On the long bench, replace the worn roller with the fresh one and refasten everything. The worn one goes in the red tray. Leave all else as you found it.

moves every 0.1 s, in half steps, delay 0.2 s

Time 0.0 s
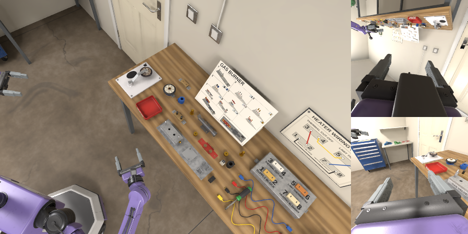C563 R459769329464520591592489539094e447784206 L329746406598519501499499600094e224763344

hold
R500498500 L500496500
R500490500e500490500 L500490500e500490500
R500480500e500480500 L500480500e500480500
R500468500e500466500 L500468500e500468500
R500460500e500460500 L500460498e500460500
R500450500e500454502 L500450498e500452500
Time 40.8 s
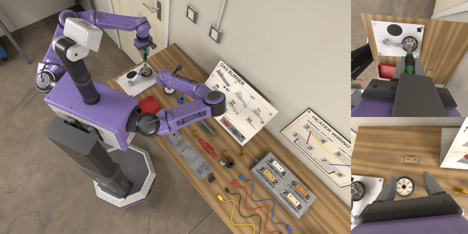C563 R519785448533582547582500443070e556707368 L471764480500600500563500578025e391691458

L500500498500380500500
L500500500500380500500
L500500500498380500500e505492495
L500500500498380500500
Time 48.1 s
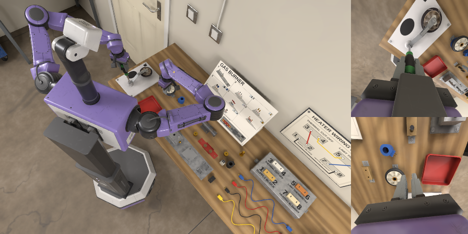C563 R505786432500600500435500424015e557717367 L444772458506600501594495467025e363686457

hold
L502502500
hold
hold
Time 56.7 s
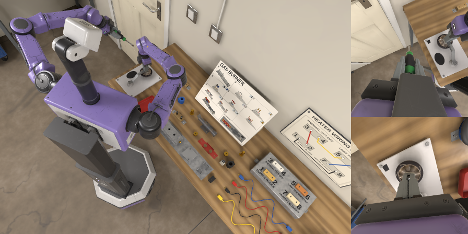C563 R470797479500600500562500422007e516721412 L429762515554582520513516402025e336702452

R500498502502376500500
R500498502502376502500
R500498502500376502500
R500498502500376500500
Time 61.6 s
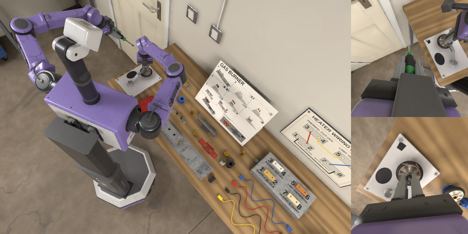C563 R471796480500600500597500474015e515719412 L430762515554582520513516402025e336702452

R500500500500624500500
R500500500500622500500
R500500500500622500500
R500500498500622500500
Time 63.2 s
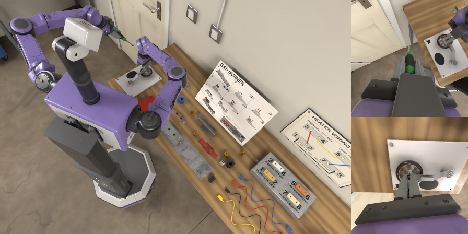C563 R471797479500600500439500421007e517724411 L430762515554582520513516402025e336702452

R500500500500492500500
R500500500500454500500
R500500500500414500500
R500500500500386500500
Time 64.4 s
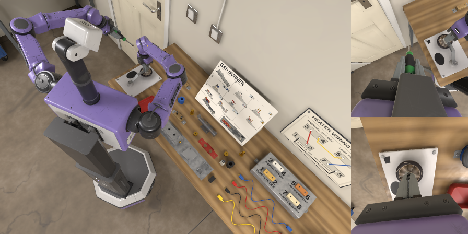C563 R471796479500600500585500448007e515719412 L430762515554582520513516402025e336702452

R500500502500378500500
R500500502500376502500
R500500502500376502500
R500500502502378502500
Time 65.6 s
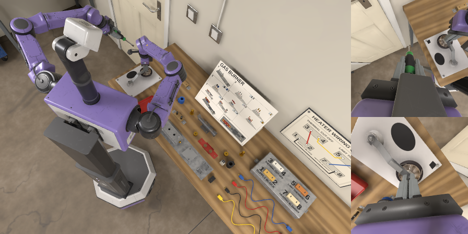C563 R471796479500600500462500592007e514715413 L430762515554582520513516402025e336702452

R500500500500378500500
R500500500500378500500
R500500500500384500500
R500500500500422500500
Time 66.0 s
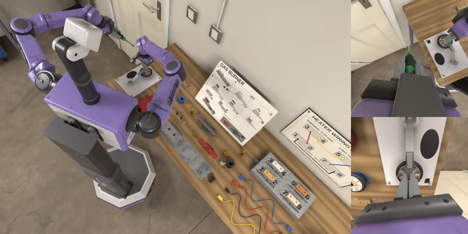C563 R471796479500600500411500546007e514714413 L430762515554582520513516402025e336702452

R500500500500464500500
hold
hold
hold
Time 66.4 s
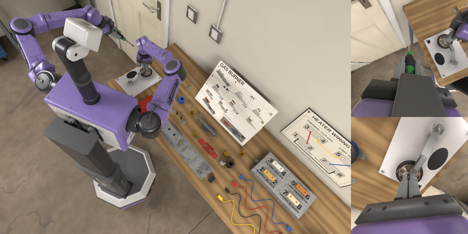C563 R471796479500600500401500512007e513714413 L430762515554582520513516402025e336702452

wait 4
R500502500500500500508
hold
hold
hold
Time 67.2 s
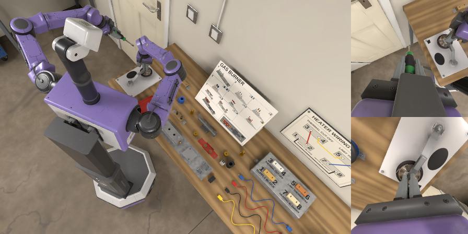C563 R471796479500600500401500513015e513714413 L430762515554582520513516402025e336702452

R500498500500524500500
R500498500500570500500
R500500500500608500500
R500500500500624500500
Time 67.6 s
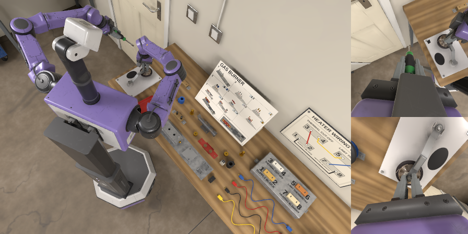C563 R471796480500600500402500522015e513714413 L430762515554582520513516402025e336702452

R500500500500626500500
R500500498500628500500
R500500498500628500500
R500500498500628500500
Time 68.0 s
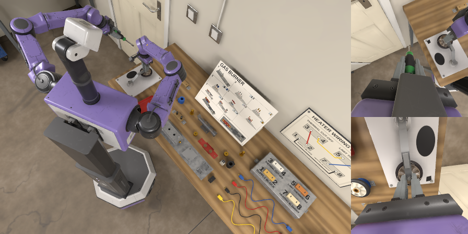C563 R471796480500600500448500585015e514715413 L430762515554582520513516402025e336702452

R500500500500628498500
R500500500500628498500
R500498500500628500500
R500498500502626500500
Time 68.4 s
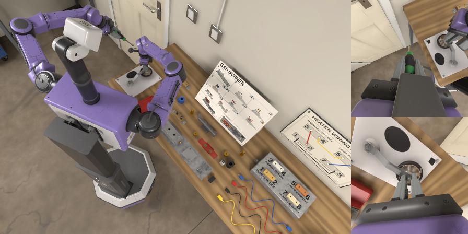C563 R471797479500600500529500596015e514716413 L430762515554582520513516402025e336702452

R502500500500626500500
R500500498500628500500
R500500500500628500500
R500500500500628500500
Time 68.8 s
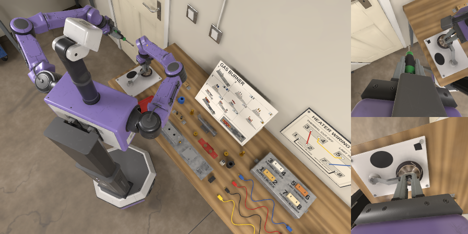C563 R471797480500600500590500543015e515718412 L430762515554582520513516402025e336702452

R502500500500628500500
R502500500500628500500
R500500498500628500500
R500500498500628498500
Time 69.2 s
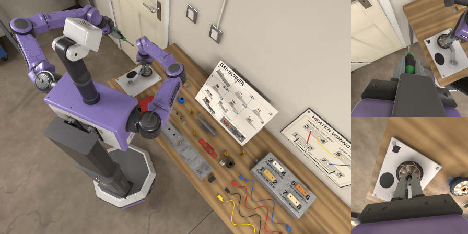C563 R471796480500600500592500462015e516719412 L429762515554582520513516402025e336702452

R498498498500602498500
R498498500500558500500
R500500500
hold
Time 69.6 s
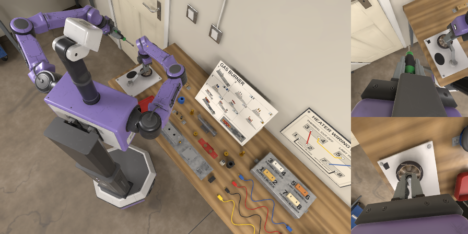C563 R470796480500600500540500408015e516721412 L430762515554582520513516402025e336702452

hold
R500500498500498500492
hold
R498500500500500500497
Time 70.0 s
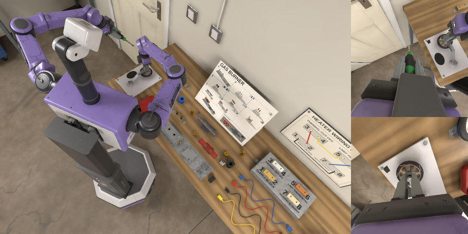C563 R471796480500600500539500408012e516721412 L430762515554582520513516402025e336702452

hold
R498500500500476500500
R498500500500430500500
R498500500500392500500
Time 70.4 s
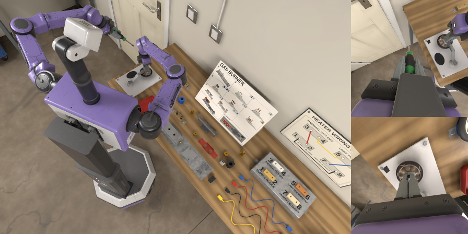C563 R471796479500600500542500409007e516721412 L430762515554582520513516402025e336702452

R500500500500376500500
R500500500500372500500
R500500500500372500500
R500500500500372500500
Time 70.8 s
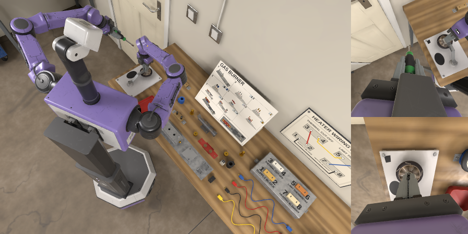C563 R471796480500600500588500453007e515719412 L430762515554582520513516402025e336702452

R500500500500372502500
R500500500500372500500
R500500500500372500500
R500500500500372500500
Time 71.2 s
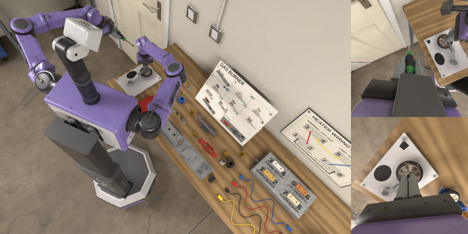C563 R471796480500600500594500535007e515717412 L430762515554582520513516402025e336702452

R500500500500372500500
R500500500500374500500
R500500500500374500500
R502500500500372500500
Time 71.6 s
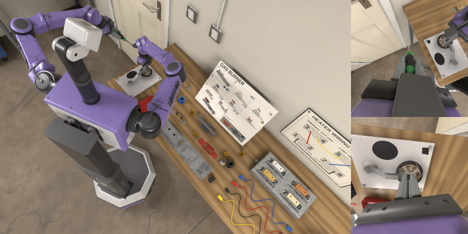C563 R470796479500600500537500593007e514716412 L429762515554582520513516402025e336702452

R502500500500372500500
R502500502500372500500
R500500500500372500500
R500498500500372500500
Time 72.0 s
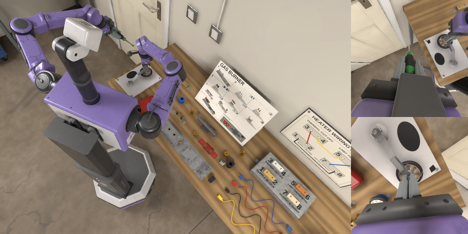C563 R471796479500600500456500590007e514715412 L429762515554582520513516402025e336702452

R500498500500372500500
R500498502500398500500
R500498502500442500500
hold
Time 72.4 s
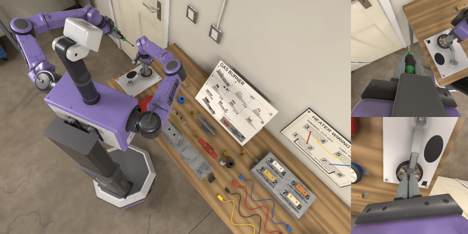C563 R471796479500600500402500521007e514714413 L430762515554582520513516402025e336702452

R500498502
hold
hold
R500488502
R502476502500506500500
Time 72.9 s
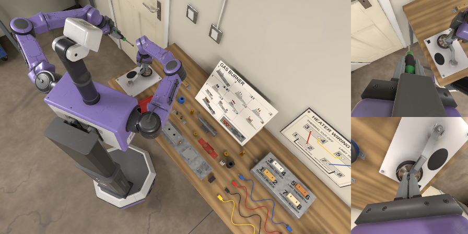C563 R471796479500600500401500512007e513714413 L430762515554582520513516402025e336702452

R512468498500530500500
R527470493500558500500
R559478488500586500500
R589490485500602500500
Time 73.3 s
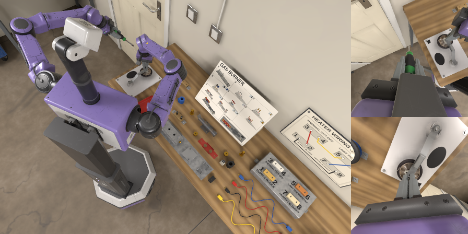C563 R473791479500600500404500529007e516711411 L429762515554582520513515402025e336702452

R608498482500612500500
R614500481500614500500
R614500481500614500500
R612500479500614500500
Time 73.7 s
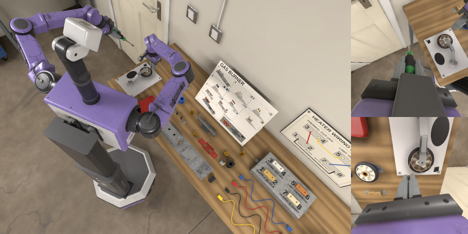C563 R491790476500600500446500584007e528709405 L430762515554582520513516402025e336702452

R612498479500614500500
R612500479500614500500
R614502481500614500500
R610506481500614500500
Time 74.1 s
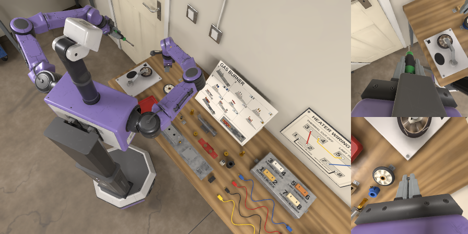C563 R512790472500600501518499598007e538710396 L429762515554582520513516402025e336702452

R591520485500614500500
R565536489498614500500
R537552494498614500500
R516560497500612500500
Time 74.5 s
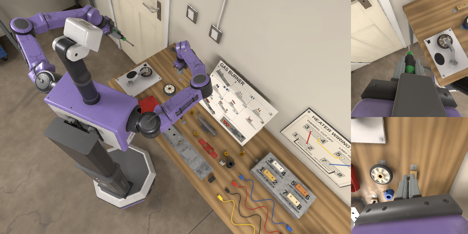C563 R529792469500600501574500567007e544712390 L430762515554582520513516402025e336702452

R504560499500602498500
R500550500500584498500
R500530500500552500500
hold
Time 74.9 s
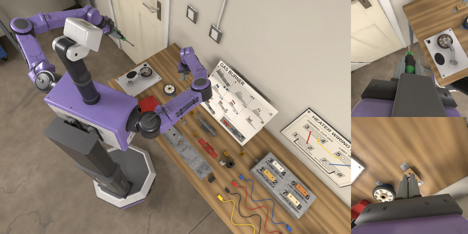C563 R532803469500600500600500503007e543719391 L430762515554582520513516402025e336702452

R500500500502504500500
hold
R500500500
hold
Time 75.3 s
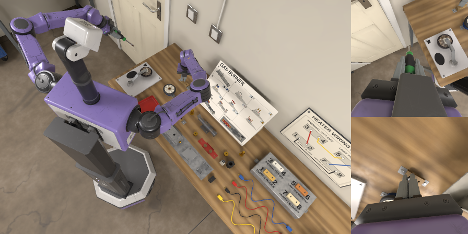C563 R532806469500600500599500487007e544720391 L430762515554582520513516402025e336702452

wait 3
R498504498
R498508498
R498512498
R500514500
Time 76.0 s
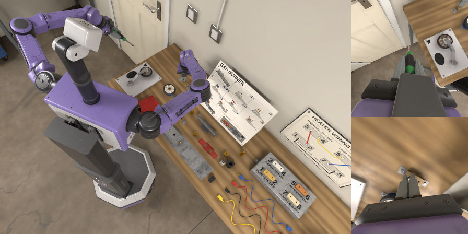C563 R532807469500600501599500488007e543720391 L430762515554582520513516402025e336702452

R500500500
hold
hold
hold
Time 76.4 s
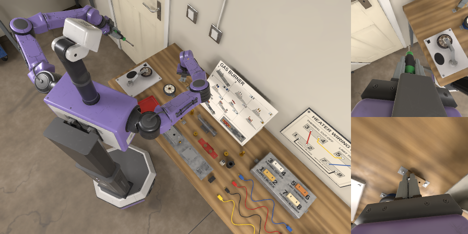C563 R532807469500600501599500488007e543720392 L429762515554582520513516402025e336702452

hold
hold
hold
R500502500
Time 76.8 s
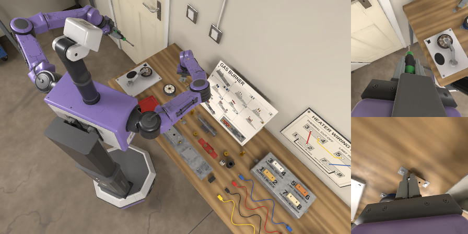C563 R532807469500600501599500488007e543720392 L429762515554582520513516402025e336702452

hold
R498502498
R500502498
hold
R502502498
hold
